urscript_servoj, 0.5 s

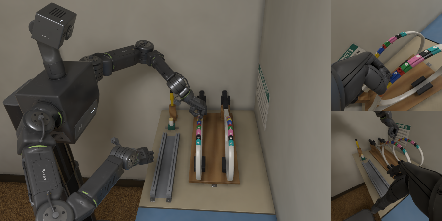R joints 52 54 -78 133 -112 43 -136, 317 -21 288, -44 41 -80, 74 67 -6, 81, tips 13 -10 103, 18 89 104, 3 90 105, -11 90 102, -24 88 86. L joints 79 64 -94 114 45 -61 68, 528 267 290, 0 0 -100, -100 -8 0, 0, tips 17 -37 68, 15 -40 104, 5 -37 62, -9 -34 56, -18 -33 50. Torso joints 890. Base. Camera 683 -836 1097, -23 80 -56, 97 22 -8
servoj([0.9044, 0.9506, -1.3603, 2.3245, -1.9590, 0.7525, -2.3655]) # right
rq_move(0) # right
set_thumb([0.013, -0.010, 0.103]) # right
set_index([0.018, 0.089, 0.104]) # right
set_middle([0.003, 0.090, 0.105]) # right
set_ring([-0.011, 0.090, 0.102]) # right
set_little([-0.024, 0.088, 0.086]) # right
servoj([1.3778, 1.1235, -1.6403, 1.9922, 0.7878, -1.0669, 1.1863]) # left
rq_move(255) # left
set_thumb([0.017, -0.037, 0.068]) # left
set_index([0.015, -0.040, 0.104]) # left
set_middle([0.005, -0.037, 0.062]) # left
set_ring([-0.009, -0.034, 0.056]) # left
set_little([-0.018, -0.033, 0.050]) # left
set_torso([0.890])
set_base([0.000, 0.000, 0.0000])

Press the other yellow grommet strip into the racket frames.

servoj([0.9034, 0.9517, -1.3607, 2.3252, -1.9599, 0.7516, -2.3658]) # right
servoj([1.3662, 1.1870, -1.6405, 1.9804, 0.8057, -1.0107, 1.1273]) # left
set_index([0.014, -0.040, 0.105]) # left
set_middle([0.006, -0.037, 0.063]) # left
set_ring([-0.009, -0.034, 0.055]) # left
